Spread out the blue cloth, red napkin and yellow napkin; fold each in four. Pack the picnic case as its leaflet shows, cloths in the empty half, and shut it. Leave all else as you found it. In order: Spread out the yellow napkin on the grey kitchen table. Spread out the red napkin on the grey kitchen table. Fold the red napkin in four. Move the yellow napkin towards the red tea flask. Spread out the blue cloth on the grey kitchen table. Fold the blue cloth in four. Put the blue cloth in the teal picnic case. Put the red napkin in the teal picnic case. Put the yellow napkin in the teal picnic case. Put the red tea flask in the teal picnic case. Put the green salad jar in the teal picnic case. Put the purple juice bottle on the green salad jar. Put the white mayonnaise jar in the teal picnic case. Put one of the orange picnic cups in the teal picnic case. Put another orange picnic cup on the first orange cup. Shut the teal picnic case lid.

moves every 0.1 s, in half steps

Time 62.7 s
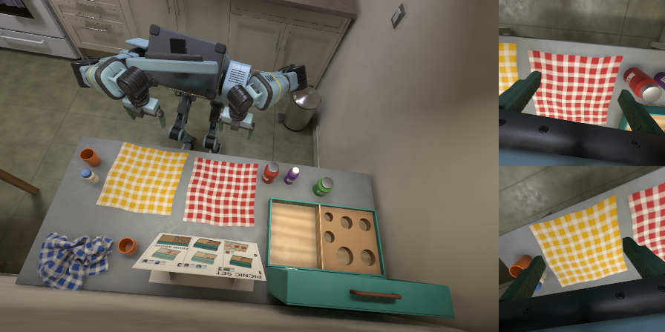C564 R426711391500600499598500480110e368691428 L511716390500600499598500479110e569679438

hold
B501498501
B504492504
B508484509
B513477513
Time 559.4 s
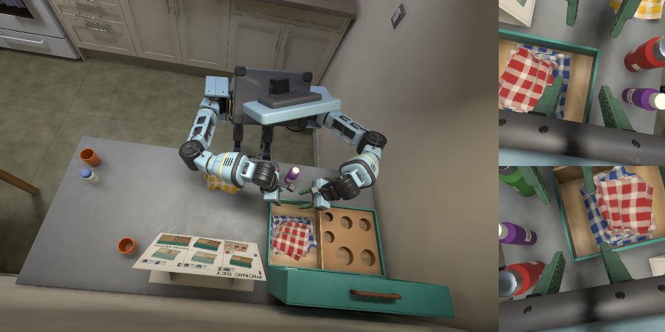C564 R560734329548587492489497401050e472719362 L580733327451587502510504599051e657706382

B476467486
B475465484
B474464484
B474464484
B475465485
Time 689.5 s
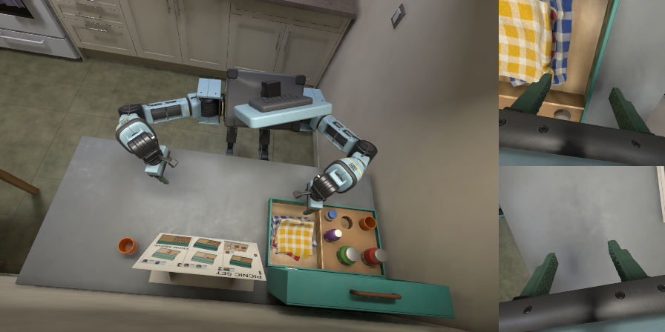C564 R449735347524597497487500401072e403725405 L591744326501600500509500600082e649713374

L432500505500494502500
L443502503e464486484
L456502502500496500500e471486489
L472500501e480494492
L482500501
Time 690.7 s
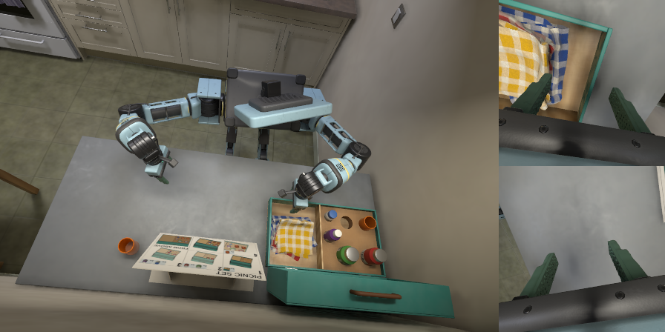C564 R448735348524597497487500401072e403725405 L578745327500600500506500600082e639710369

B503491492
B505487489
B506484486
L498500498 B507481483
B508477480
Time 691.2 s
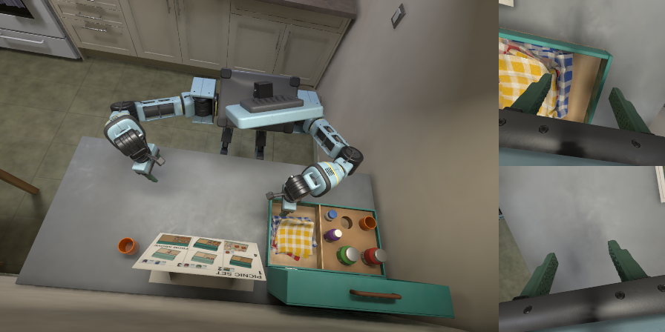C564 R436735349524597496483500401072e394725408 L565745323500600500510500599082e627710362

B509474478
B510472476
B511469473
B512467471
B513465470
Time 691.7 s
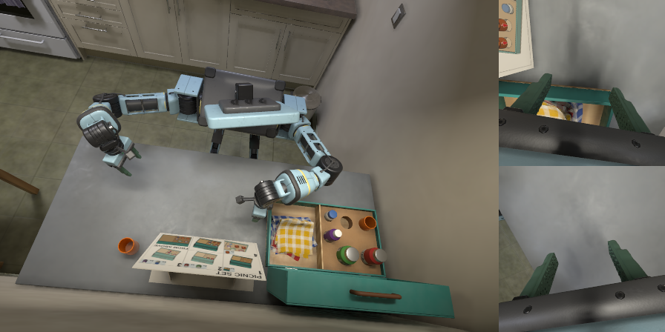C564 R410735354523597494474500404072e373725417 L535745316500600500519500598082e602710349

B513464468
B513462467
B513461466
B514460466
B514460465
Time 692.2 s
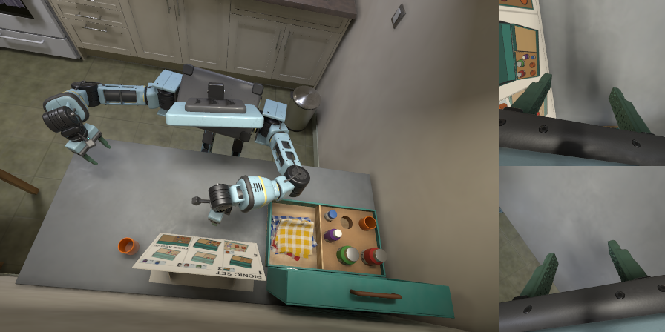C564 R377735364522597491462500408072e348725431 L496745311500600500531500595082e566710336

B514460465
B513461466
B513461467
B513462467
B513464468
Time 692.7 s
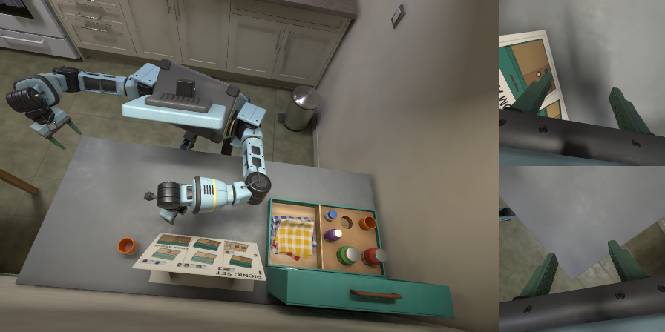C564 R344735379521597488450500413072e324725449 L456745311500600500543500590082e529710326

B512466470
B511468472
B511470474
B510473476
B509476479
